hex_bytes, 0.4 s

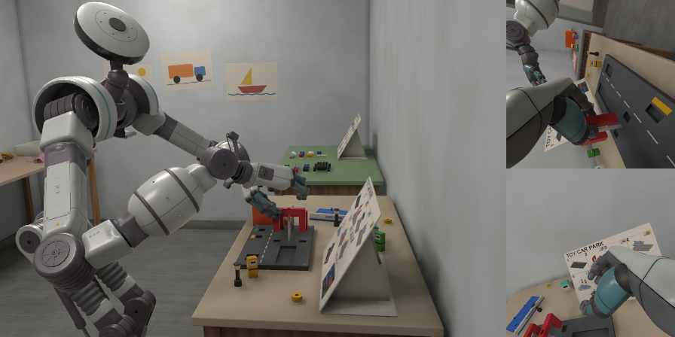R 87 349 1405, 34 58 74, 91 -1 -41, 50, tips 22 23 153, 30 93 154, 6 93 154. L 54 480 1636, 74 66 -13, 17 1 99, 15, tips 22 -38 153, 29 -73 154, 6 -74 154. Base. Camera 601, -1 20 98, 100 4 0

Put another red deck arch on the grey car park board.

80080080080080080094E8008008008008008008008008008E58038CE800800800FEF800800800800800800800800800800800800
